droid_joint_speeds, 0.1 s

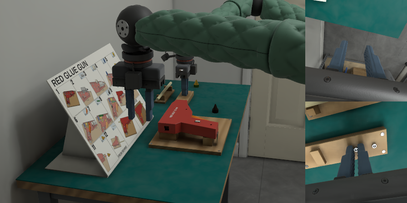R joints 112 51 -112 113 -80 81 -113, 711 -236 31, 0 0 -100, -13 -99 0, 8. L joints 135 57 -126 98 -67 90 116, 757 429 213, 0 0 -100, -99 13 0, 32. Torso joints 446. Base. Camera 574 1326 594, 16 -92 -36, -99 -16 -3

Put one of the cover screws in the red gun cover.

[0.11, -0.01, 0.05, -0.02, 0.12, 0.10, -0.01, 1.00, 0.00, 0.00, 0.00, 0.01, 0.00, 0.00, 0.00, 0.71, 0.004, 0.000, 0.000, 0.00]
